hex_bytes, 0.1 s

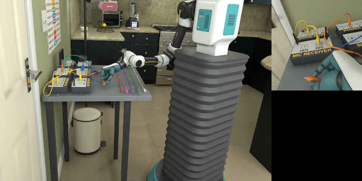R -154 449 1349, -14 68 -72, -98 -1 19, 0, tips 15 35 125, 16 57 126, 6 44 65, -10 42 58, -22 41 53. Base. Camera 1338, 2 34 94, 100 -6 0

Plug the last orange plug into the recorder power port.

8A284B76F83182C756FFF800800800800800800800800800800800800800800800800800800
